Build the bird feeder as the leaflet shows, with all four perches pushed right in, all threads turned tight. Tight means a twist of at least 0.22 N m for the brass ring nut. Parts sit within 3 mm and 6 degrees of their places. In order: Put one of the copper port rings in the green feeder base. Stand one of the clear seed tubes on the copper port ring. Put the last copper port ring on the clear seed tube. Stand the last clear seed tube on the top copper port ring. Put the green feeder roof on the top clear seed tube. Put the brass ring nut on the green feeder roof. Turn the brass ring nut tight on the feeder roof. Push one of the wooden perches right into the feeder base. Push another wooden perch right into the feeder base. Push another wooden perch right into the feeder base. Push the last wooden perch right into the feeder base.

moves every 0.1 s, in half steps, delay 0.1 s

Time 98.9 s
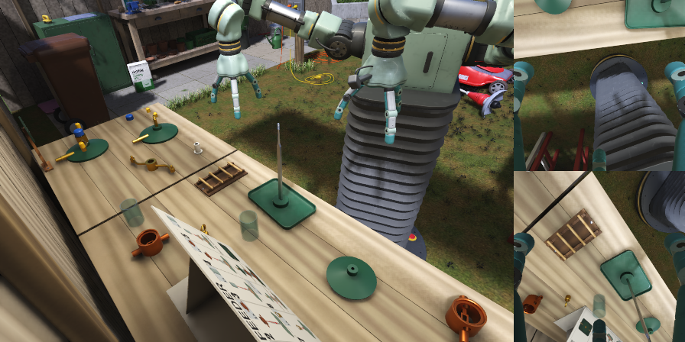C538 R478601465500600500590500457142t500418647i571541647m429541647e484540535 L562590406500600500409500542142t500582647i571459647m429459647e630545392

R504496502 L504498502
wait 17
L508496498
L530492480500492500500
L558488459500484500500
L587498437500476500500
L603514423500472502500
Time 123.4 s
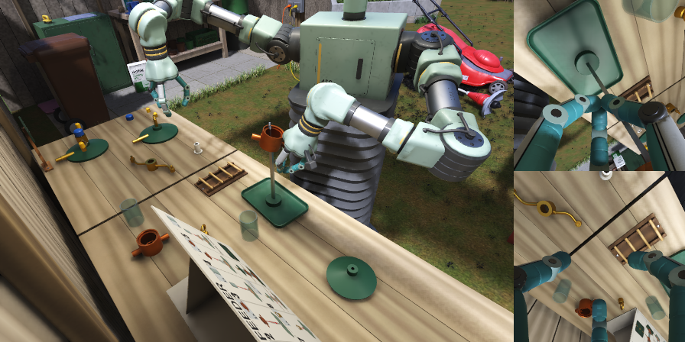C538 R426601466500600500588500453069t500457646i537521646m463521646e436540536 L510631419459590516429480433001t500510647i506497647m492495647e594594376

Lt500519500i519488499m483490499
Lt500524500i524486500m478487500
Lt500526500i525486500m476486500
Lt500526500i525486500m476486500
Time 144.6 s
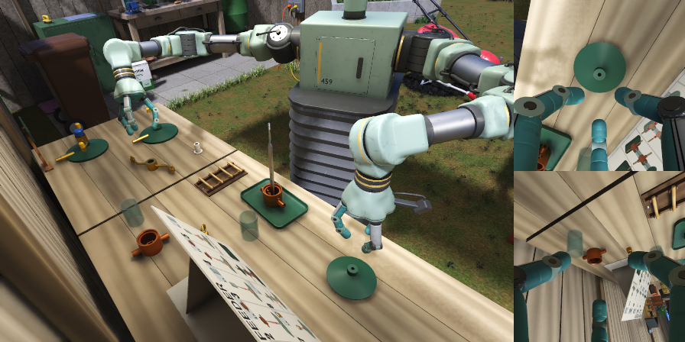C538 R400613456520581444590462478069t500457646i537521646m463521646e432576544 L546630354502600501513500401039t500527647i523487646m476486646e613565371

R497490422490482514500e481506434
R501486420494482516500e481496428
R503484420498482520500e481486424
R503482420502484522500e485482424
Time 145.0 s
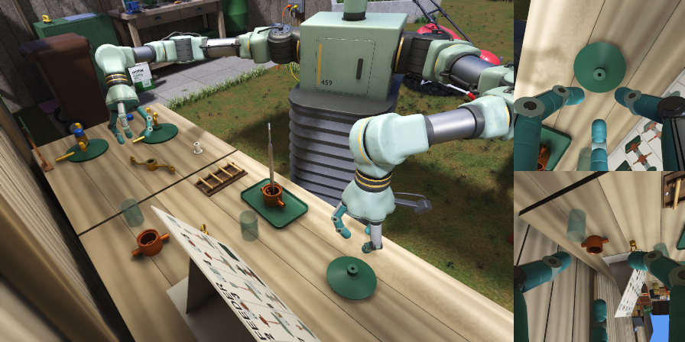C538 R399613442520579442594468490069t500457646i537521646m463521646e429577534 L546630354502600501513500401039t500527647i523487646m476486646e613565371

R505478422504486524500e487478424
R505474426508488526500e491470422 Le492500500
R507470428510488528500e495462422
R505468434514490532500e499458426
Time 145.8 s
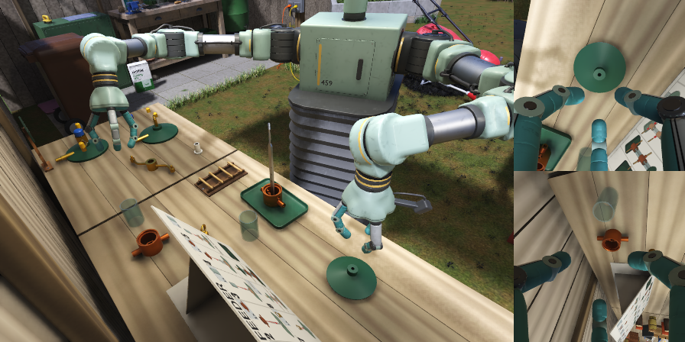C538 R398604419501588453600500502069t500457646i537521646m463521646e427566511 L546629354502600501513501401039t500527647i523487646m476486646e613565372

R496458468508498528500e508460454
R498460474508498524500e510464462
R496462480506500520500e508470464
R498466484504500516500e508474472
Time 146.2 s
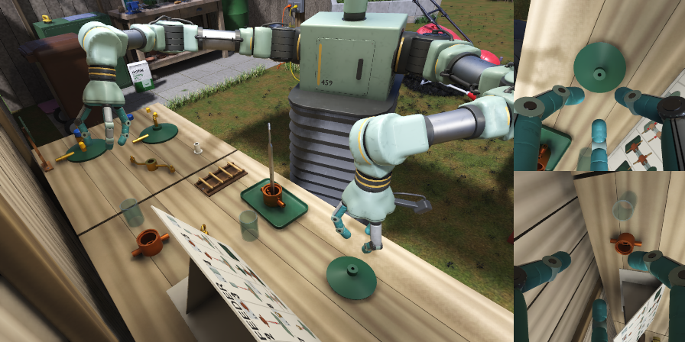C538 R397598413488590457599515503069t500457646i537521646m463521646e428559505 L546630354502600501513500401039t500527647i523487646m476486646e613565372

R500474488502500514500
R502482494502500510500
R502490498
hold
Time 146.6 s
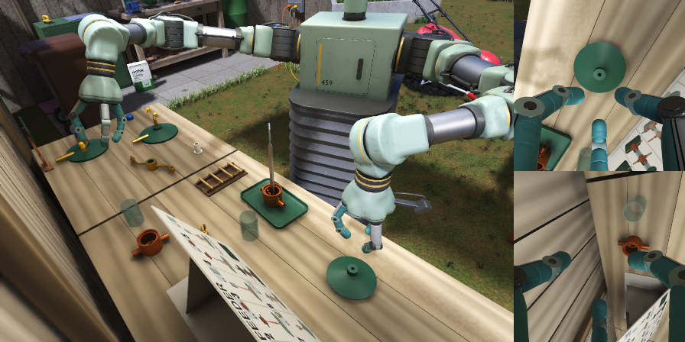C538 R396594411481589459597522504069t500457646i537521646m463521646e429555502 L546630354502600501513500401039t500527647i523487646m476486646e613565372

hold
hold
R504514500
R504538500
R504574502
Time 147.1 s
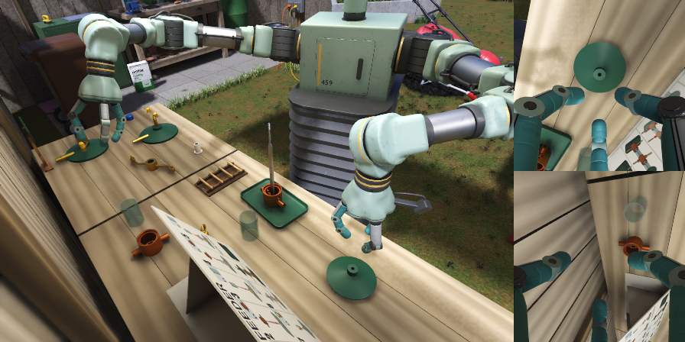C538 R396595411481589459597523504069t500457646i537521646m463521646e429555502 L546630354502600501513500401039t500527647i523487646m476486646e613565372

R504602502
R504620502
R504626502
R504628502
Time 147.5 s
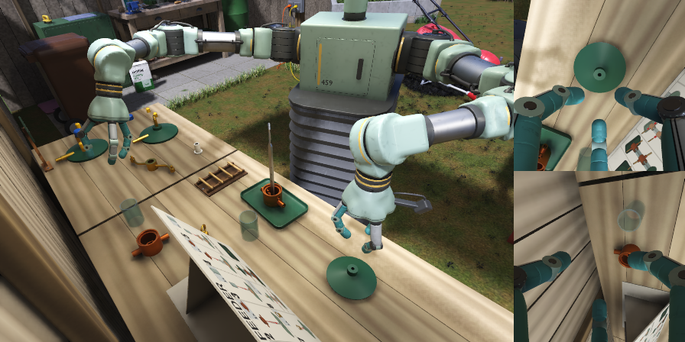C538 R396610411481589459597523504069t500457646i537521646m463521646e427563503 L546630354502600501513500401039t500527647i523487646m476486646e613565372

R504624502
R506610502
R504588502
R504556502
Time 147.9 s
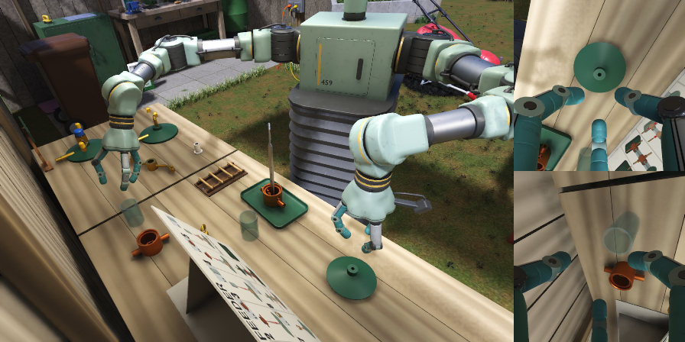C538 R396632411481589459597523504069t500457646i537521646m463521646e427573503 L546630354502600501513500401039t500527647i523487646m476486646e613565372

hold
hold
hold
hold
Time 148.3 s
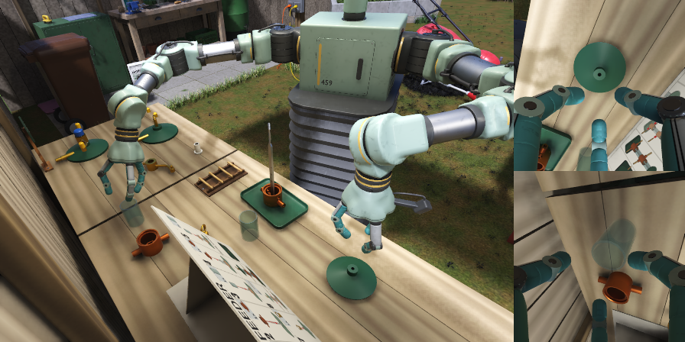C538 R396639411481589459597523504069t500457646i537521646m463521646e427576503 L546629354502600501513500401039t500527647i523487646m476486646e613565372

R502520502e502506490
R502544504e502516488
R502562504
R502564504
R502552502
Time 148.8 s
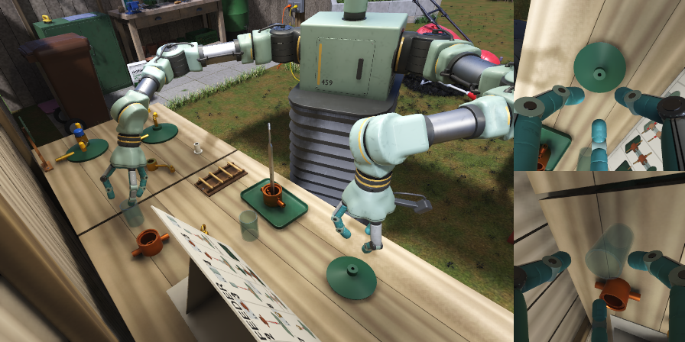C538 R396645411481589459597523504069t500457646i537521646m463521646e427578502 L546630354502600501513500401039t500527647i523487646m476486646e613565372

R504542502
hold
R504508500
hold
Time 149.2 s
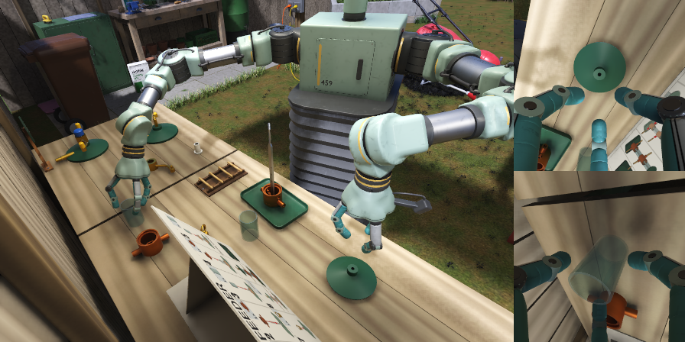C538 R396653411481589459597523504069t500457646i537521646m463521646e427582501 L546629354502600501513500401039t500527647i523487646m476486646e613565372

Rt500504500i497498500m503498500
Rt500505500i496498500m504498500
Rt500505500i496498500m504498500
Rt500505500i496498500m504498500
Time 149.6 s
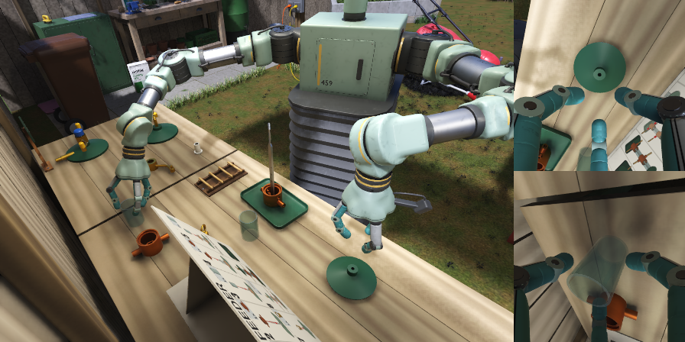C538 R396654411481589459597523504063t500461646i534520647m466520646e427582501 L546629354502600501513500401039t500527647i523487646m476486646e613565372

Rt500505500i496498500m504497500
Rt500505500i496497500m504497500
Rt500505500i496497500m504497500
Rt500499500i496498500m499500500
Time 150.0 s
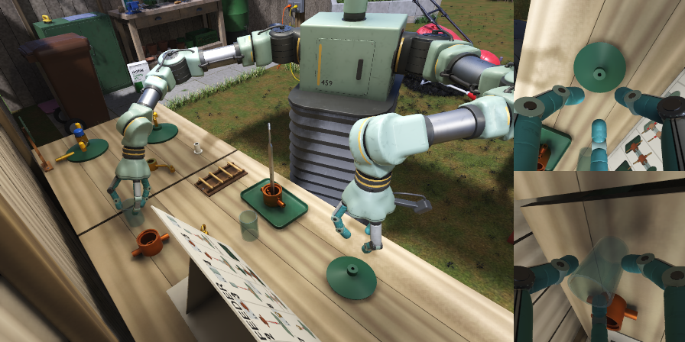C538 R396654411481589459597523504053t500466647i530517646m470517647e427582501 L546630354502600501513500401039t500527647i523487646m476486646e613565372

Rt500499500i496498500m499500500
Ri496498500
Ri496498500
Rt500503499i498499499m503498499
